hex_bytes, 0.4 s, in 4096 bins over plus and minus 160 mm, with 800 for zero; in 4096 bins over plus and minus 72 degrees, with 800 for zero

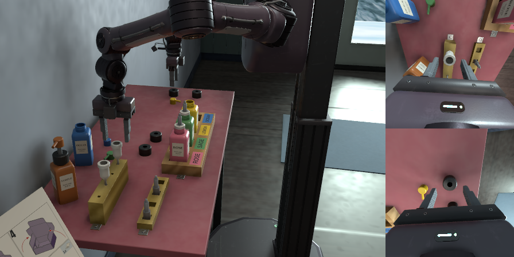R -77 691 1852, 0 100 0, 16 0 99, 66. L -217 598 1133, 0 100 0, 99 0 -15, 55. Base. Camera 762, 0 45 89, 100 -1 0

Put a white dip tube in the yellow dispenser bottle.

8008008008008008006677F78028C1800800800800800800800
